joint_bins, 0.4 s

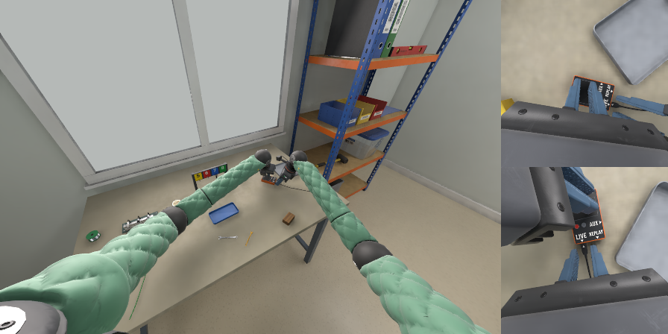R joints 47 10 -39 69 -128 84 -46, 940 14 785, 9 41 -91, 98 -21 0, 23. L joints 47 19 -47 78 -149 76 29, 979 90 799, 46 -8 -88, -18 -98 0, 16. Torso joints 705. Camera 152 19 1478, 78 16 -60, 20 -98 0

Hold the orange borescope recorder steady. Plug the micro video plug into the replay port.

128 127 127 126 128 127 128 0 127 127 127 124 127 124 127 37 128
